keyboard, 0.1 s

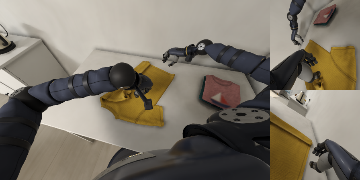R 217 448 544, -19 97 15, -73 -24 64, 25, tips 15 27 124, 21 67 125, 4 67 125, -12 68 122, -28 69 109. L 29 405 268, -15 98 11, -79 -5 -61, 26, tips 15 -26 124, 21 -67 125, 4 -67 125, -12 -68 122, -28 -70 109. Base. Head -22 54. Camera 533, 0 81 58, 100 0 0

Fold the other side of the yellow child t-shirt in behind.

R> d6 r1 s6 k2 l2 x1 L> d2 r6 s3 k1 e3 l1 x1
